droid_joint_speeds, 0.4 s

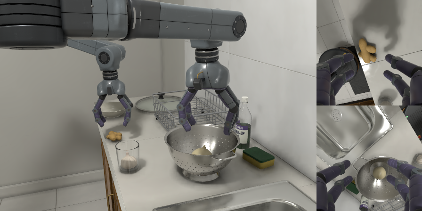R joints 93 33 -102 55 -82 80 61, 765 -211 219, 5 1 -100, -77 64 -3, 88, tips 22 -54 176, 22 53 176, -22 53 176, -22 -53 176. L joints 80 60 -98 96 -97 74 20, 563 254 89, 0 0 -100, 96 -29 0, 75, tips 23 47 176, 22 -47 176, -22 -47 176, -22 47 176. Torso joints 743. Camera 426 -915 535, 26 91 -32, 96 -28 -3

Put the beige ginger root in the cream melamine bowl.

[0.00, 0.00, 0.00, 0.01, 0.00, 0.00, 0.01, 0.42, 0.000, 0.000, 0.000, 0.000, 0.000, 0.000, 0.000, 0.000, 0.000, 0.000, 0.000, 0.000, -0.04, 0.02, -0.01, -0.03, 0.00, -0.05, 0.01, 0.50, 0.000, 0.000, 0.000, 0.000, 0.000, 0.000, 0.000, 0.000, 0.000, 0.000, 0.000, 0.000, 0.000]
